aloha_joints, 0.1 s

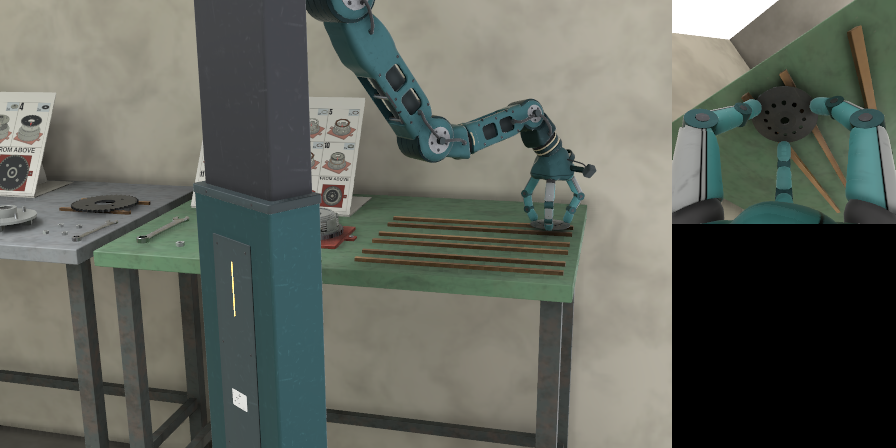R joints 7 29 72 -14 -64 -158, 597 -88 880, 0 1 -100, -89 46 0, 67, tips 0 -39 151, 37 22 151, -37 21 151. Torso joints 743. Base. Camera -987 -1276 1404, 61 75 -26, 77 -64 -3
[0.125, 0.500, 1.265, -0.244, -1.112, -2.756, 0.45, 0.000, -0.039, 0.151, 0.037, 0.022, 0.151, -0.037, 0.021, 0.151, 0.743, 0.000, 0.000, 0.000]

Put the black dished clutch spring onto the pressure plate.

[0.122, 0.501, 1.364, -0.230, -1.208, -2.788, 0.35, 0.000, -0.031, 0.149, 0.023, 0.013, 0.148, -0.022, 0.014, 0.148, 0.743, 0.000, 0.000, 0.000]
